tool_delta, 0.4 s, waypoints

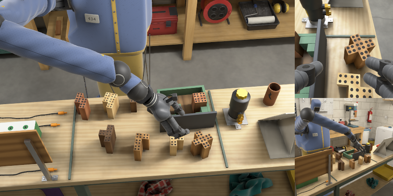R 105 1106 757, 63 78 1, 0 1 -100, 72, tips 0 -48 176, 15 46 178, -15 46 178. Base. Camera 1258, -2 78 62, 100 3 0

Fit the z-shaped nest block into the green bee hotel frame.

R465556495497504502501t500500500i500500500m500500500 B500500500
